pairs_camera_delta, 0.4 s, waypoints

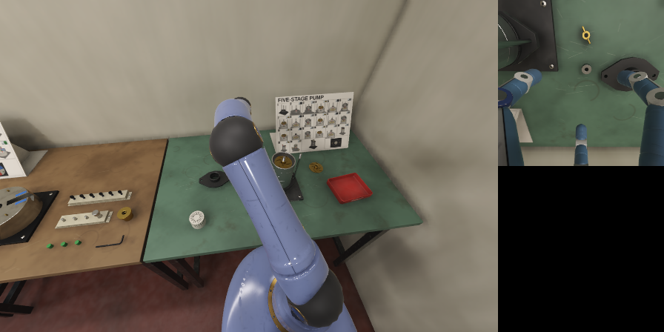R -30 -28 824, 0 65 76, -93 -28 24, 108, tips 0 -64 147, 53 30 147, -53 31 147. Base. Head -9 49. Camera 1617, 0 -66 -75

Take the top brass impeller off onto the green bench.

position x=+26 y=-43 z=-59 rotation rx=-0.3 ry=+0.1 rz=-0.1 grip=-30 thumb thumb_x=+0 thumb_y=+12 thumb_z=+0 index index_x=-16 index_y=-10 index_z=-2 middle middle_x=+16 middle_y=-10 middle_z=-2 | base forward=+0 left=+0 turn_left=+0.0
